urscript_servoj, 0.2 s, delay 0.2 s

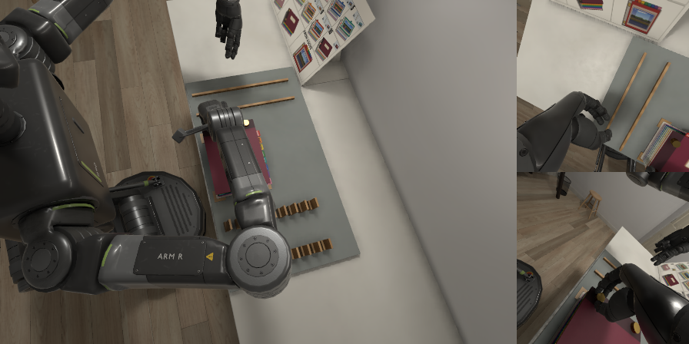R joints 111 30 -109 115 101 -38 -7, 382 22 881, -1 -1 -100, 6 100 -1, 10, tips 14 34 124, 24 58 125, 6 60 126, -9 40 58, -21 39 53. L joints 94 42 -74 79 96 -103 91, 519 200 947, -44 -59 -67, -42 -53 74, 15, tips 15 -32 125, 24 -62 126, 6 -62 126, -10 -41 66, -21 -40 59. Torso joints 216. Base. Camera 292 -347 1592, 22 25 -94, 90 -42 9
servoj([1.9451, 0.5162, -1.9069, 2.0056, 1.7671, -0.6562, -0.1143]) # right
rq_move(228) # right
set_thumb([0.014, 0.034, 0.124]) # right
set_index([0.024, 0.058, 0.125]) # right
set_middle([0.006, 0.060, 0.126]) # right
set_ring([-0.009, 0.040, 0.058]) # right
set_little([-0.021, 0.039, 0.053]) # right
servoj([1.6473, 0.7328, -1.2884, 1.3849, 1.6822, -1.7996, 1.5941]) # left
rq_move(215) # left
set_thumb([0.015, -0.032, 0.125]) # left
set_index([0.024, -0.062, 0.126]) # left
set_middle([0.006, -0.062, 0.126]) # left
set_ring([-0.010, -0.041, 0.066]) # left
set_little([-0.021, -0.040, 0.059]) # left
set_torso([0.216])
set_base([0.000, 0.000, 0.0000])

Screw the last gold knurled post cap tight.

servoj([1.9307, 0.5060, -1.8708, 2.1734, 1.1482, -0.8344, 0.9016]) # right
rq_move(255) # right
set_thumb([0.016, 0.047, 0.120]) # right
set_index([0.022, 0.051, 0.123]) # right
set_middle([0.006, 0.052, 0.122]) # right
set_ring([-0.010, 0.042, 0.056]) # right
set_little([-0.021, 0.041, 0.051]) # right
servoj([1.6461, 0.7319, -1.2891, 1.3845, 1.6811, -1.7986, 1.5942]) # left
rq_move(217) # left
set_index([0.024, -0.061, 0.126]) # left
set_middle([0.006, -0.061, 0.126]) # left
set_ring([-0.010, -0.041, 0.065]) # left
set_little([-0.022, -0.040, 0.058]) # left
set_base([0.000, 0.000, -0.0005])
